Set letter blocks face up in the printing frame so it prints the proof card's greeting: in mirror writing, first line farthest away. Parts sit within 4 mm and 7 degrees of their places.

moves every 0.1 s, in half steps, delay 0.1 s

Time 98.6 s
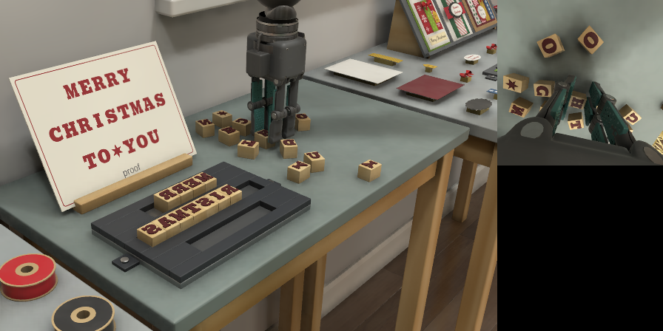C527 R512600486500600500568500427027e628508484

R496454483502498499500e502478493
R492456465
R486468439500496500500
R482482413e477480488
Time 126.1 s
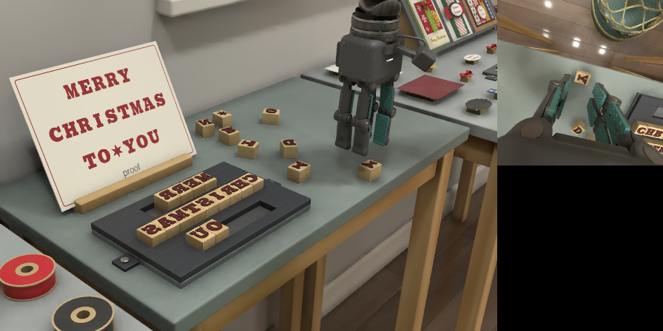C527 R543592460500600500430500429039e649478471

R500540503
R500530500e489516509
R500516497
hold
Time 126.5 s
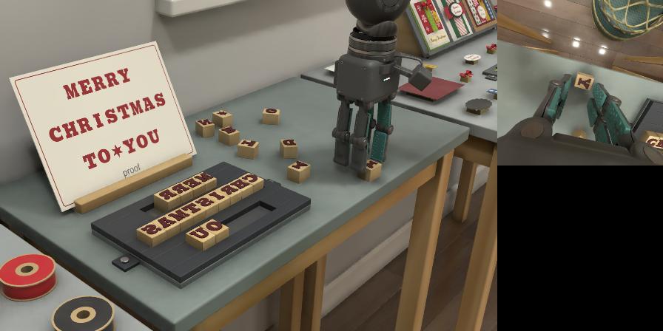C527 R543600460500600500430500429039e646481473

hold
R500498500500500500461
hold
hold
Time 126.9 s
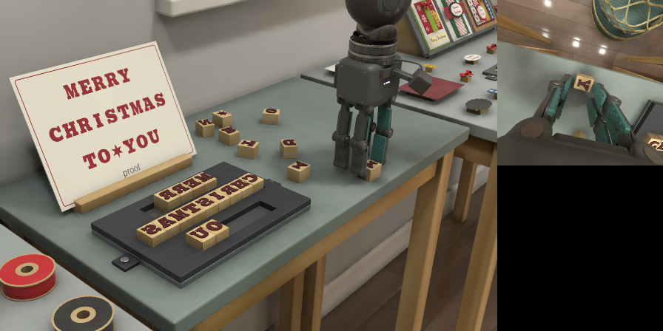C527 R543600460500600500430500429027e646481473

hold
hold
hold
R500482500
R497464497500502500500
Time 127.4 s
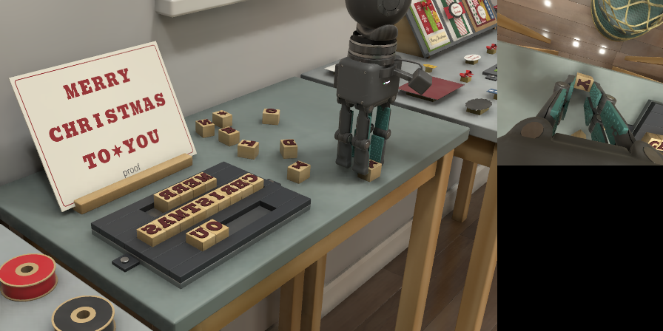C527 R543599460500600500430500429027e647480473

R487456487500512500500e497476484
R473458473502526499500e478470480
R453470456500546497500e444462474
R436482439500564500500e414454463
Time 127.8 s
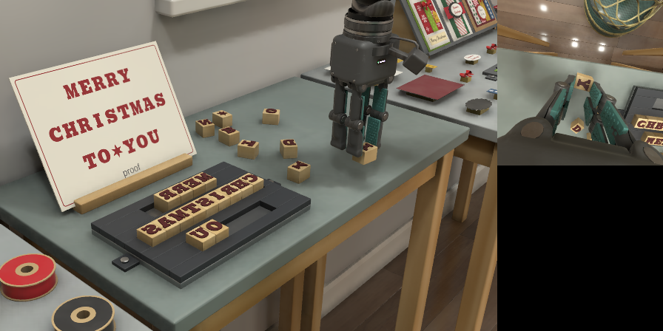C527 R536590453500600500414500450027e641473468

R421492425500576500500e392448449
R415498417500582500500e382450437
R411500415500586500500e379452427
R412500417501586502500e382456419
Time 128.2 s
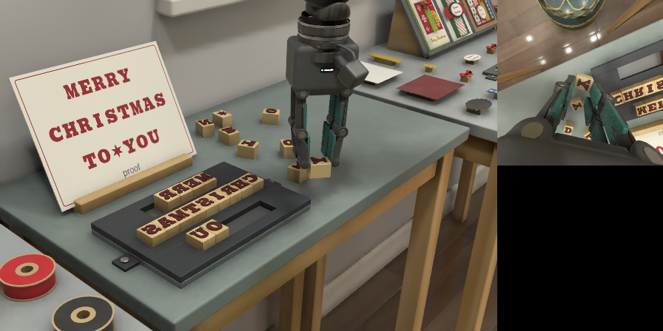C527 R520589437501600500400501502027e616462454

R416500422500582503500e393462415
R424502428500574503500e405470418
R438504442498562501500e423478429
R453506456500548500500e441488445
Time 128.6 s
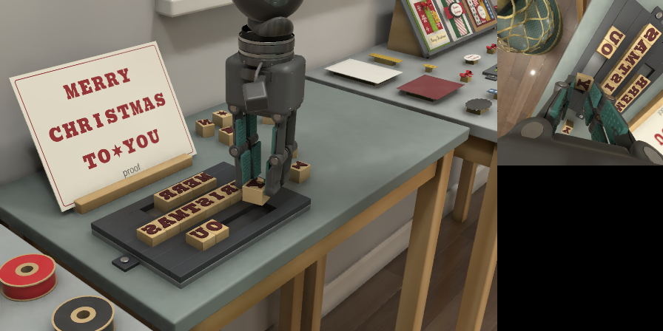C527 R502590421501600500419501558027e594455437

R471506472501530502500
R484506484500516503500
R495502494498506501500
hold
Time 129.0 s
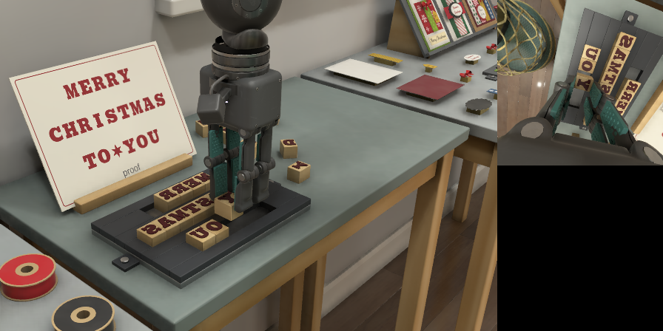C527 R499591417500600500426500567027e588454431

R500500500
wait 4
R500500500
hold
hold
R500508500
R500518500
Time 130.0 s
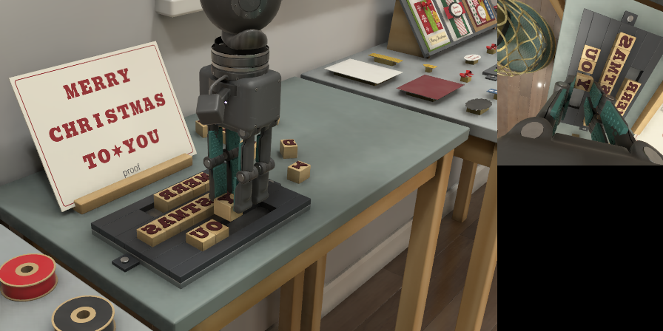C527 R499592418500600500426500567027e588455431

R500522500
R500520500
R499520498
R497518497500500500510
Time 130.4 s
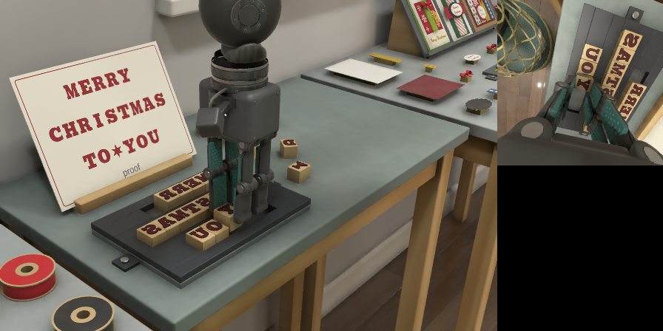C527 R499597417500600500426500567027e585456431

R497510497500500500507e493506504
R499502498e498504504
hold
R500500500
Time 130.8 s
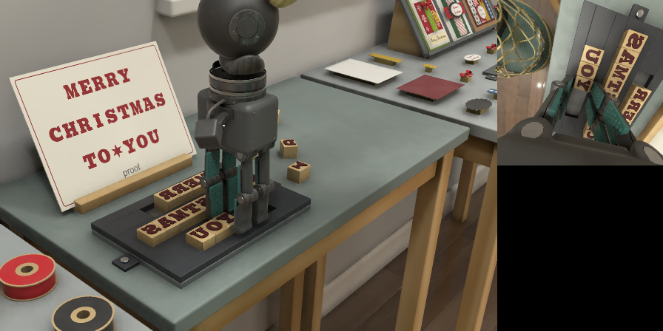C527 R498598417500600500426500567034e584457432

hold
hold
R500480500
R500464503500500500505
R500466516501500502500
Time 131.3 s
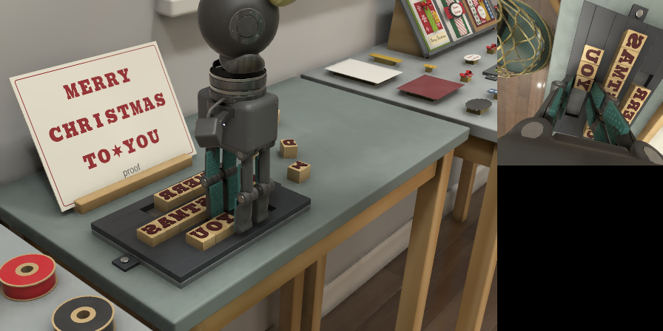C527 R498595417500600500426500567034e586455431

R499482533501502502500e518500516
R496492558e520510530
R497496581501502502500e522516536
R497498596503504503500e525518539
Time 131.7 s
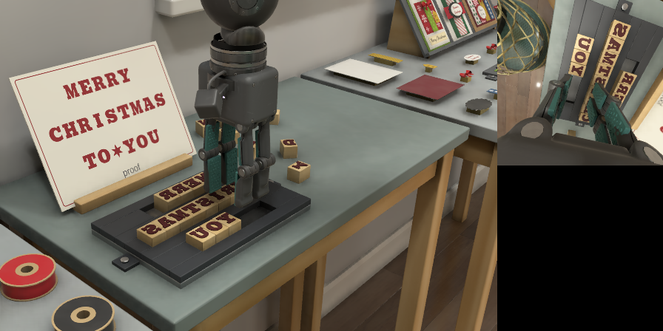C527 R498591430499600501426499568039e591457437

R496500605504506505500e523520540
R496502610e521524540
R496500610504504502500e521526540
R496500608505504503500e519528539
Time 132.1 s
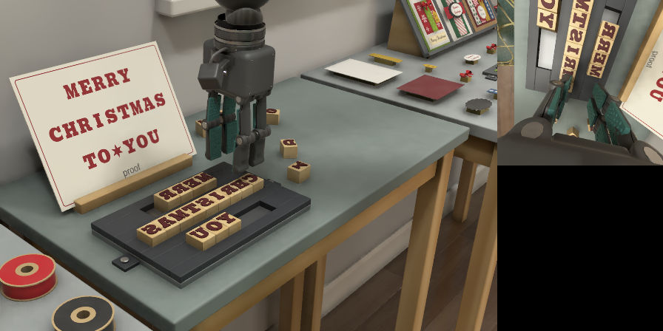C527 R497591450497600502429496570039e596463446

R496498610504504505500e518526537
R495500609504504505500e514530535
R495500609504504505500e514532535
R496502608504504505500e511536535
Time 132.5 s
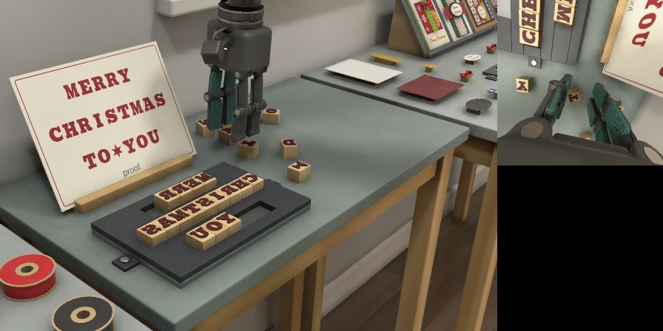C527 R496591478494600505431492572039e600470455

R495500609504504505500e509536532
R495502600505504503500e504536530
R495502588504504502500
R496500566503504503500
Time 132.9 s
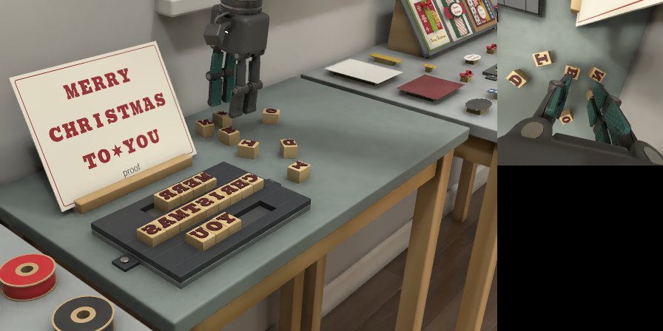C527 R496591498492599507433489574039e601478462

R498500544
R500500521
hold
hold
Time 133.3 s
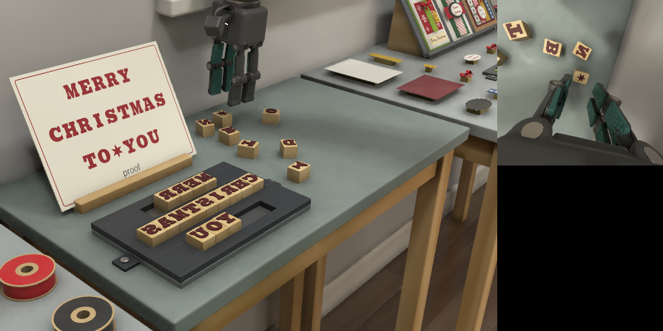C527 R495592506491599508435488575039e601480463

hold
hold
R499518498499500498500
R497536497496500495500e485526510
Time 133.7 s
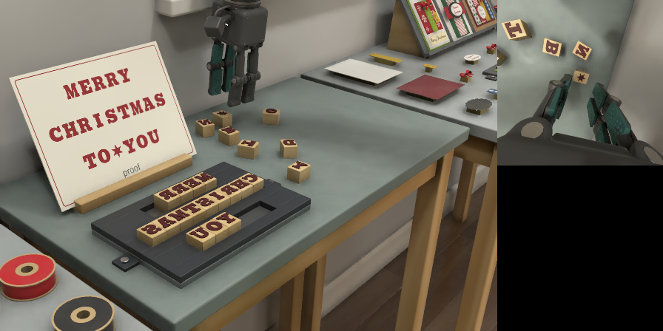C527 R495593506491599508435489575039e600481464

R499540498494500492500e482534513
R498530501494500492500e482530510
R499516498e490518506
hold
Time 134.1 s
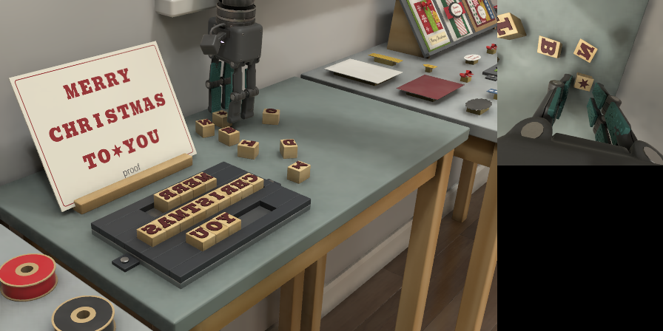C527 R495600506496600503434495575039e597487466

hold
R500500500500500500461
hold
hold
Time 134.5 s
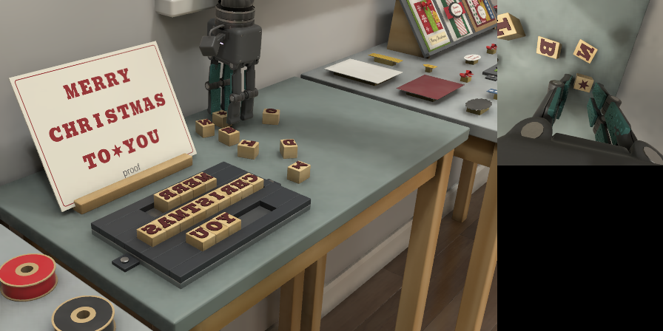C527 R495600506496600503434495575027e597487466

hold
hold
hold
R500482500504500505500
R500464497508500509500
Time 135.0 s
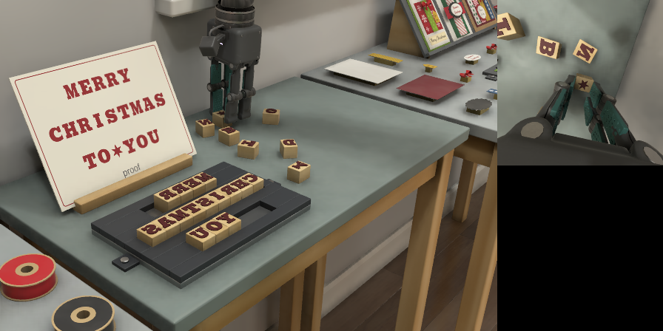C527 R495598506494600505434492575027e598486465

R501452483
R502456465
R505470441500498500500e512460477
R509484417499496498500e511460475
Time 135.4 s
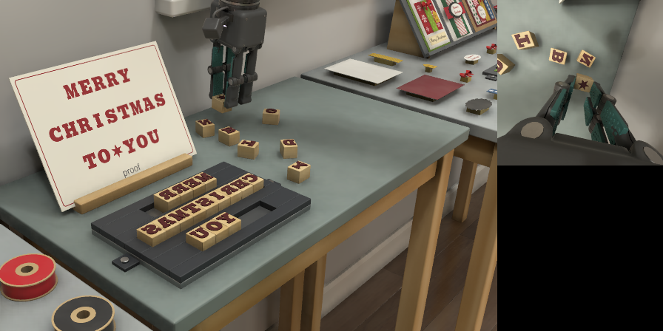C527 R496590496492599507434489574027e601476461

R511492397499494498500e503456469
R510496387497494497500e498454463
R512500383497496497500e495458463
R512500383497496497500e494462461
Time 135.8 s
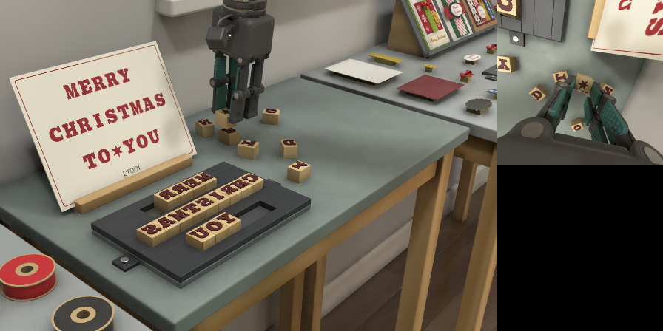C527 R498589471493600506431490572027e601466452

R510498384497496497500e489464459
R510498384497494497500e488466458
R510500384497494497500e485466458
R512500386496496498500e484468456
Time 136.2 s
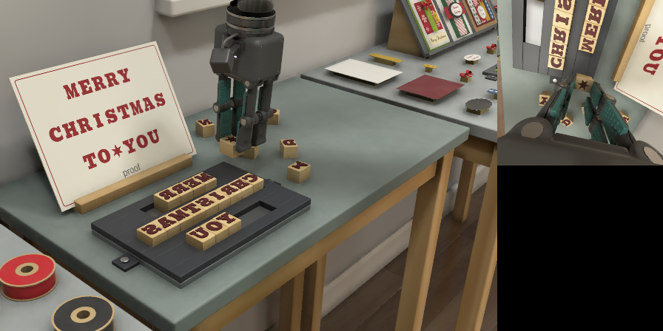C527 R500589446494600505428492569027e598458442

R509500393496496498500e484472459
R509502401497496497500e484478462
R507506418e483484467
R505506438497498500500
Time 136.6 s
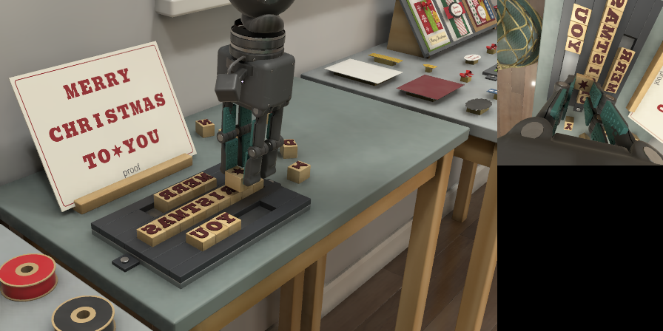C527 R502590426496600504426494567027e594452433

R503506461497498500500
R502506480
R501504492
hold
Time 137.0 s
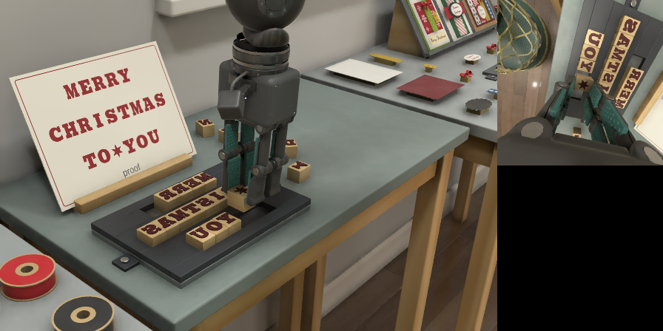C527 R503591422496600503426495567027e592451430

R500500500
hold
hold
R499510498
R497518497
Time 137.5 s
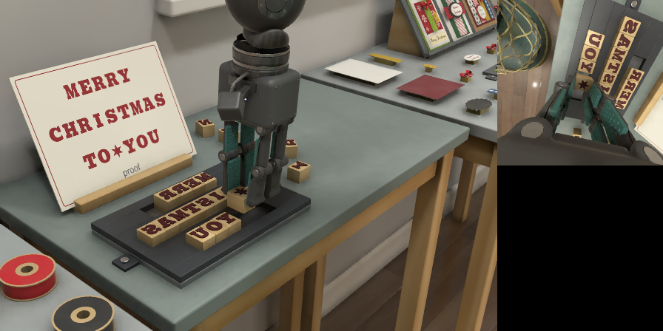C527 R502593421496600503426495567027e591452430

R497522500
R500520500
R499520498e487510503
R496518495500500500510e487510503
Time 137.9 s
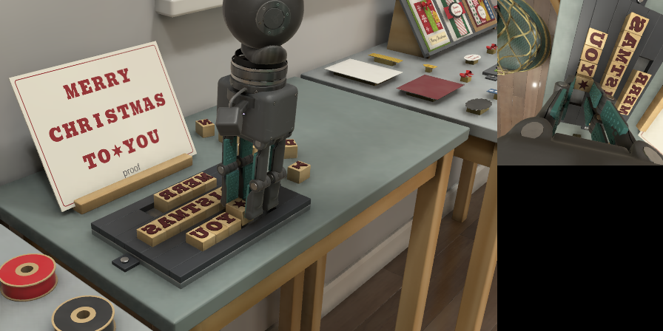C527 R502597421496600503426495567027e588454430

R497510497500500500507e493506501
hold
hold
hold
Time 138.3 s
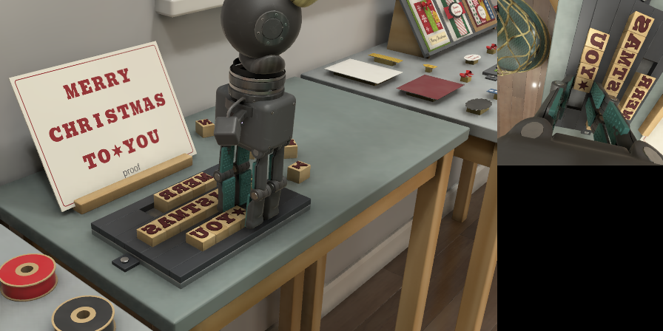C527 R502598421496600503426495567034e587454431

hold
R500480500
R501464502500498500505
R503468516500496500500
R504484533500494500500e525506526
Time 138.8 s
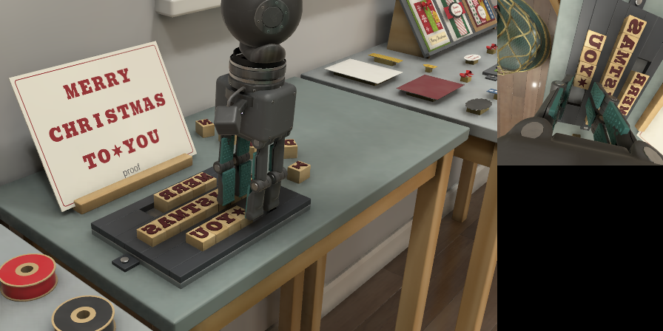C527 R502593422495600503425495566039e591452431

R506492560499490498500e531518547
R510496583500486497500e536526559
R513498599500482497500e541534565
R512500608499480498500e544538568
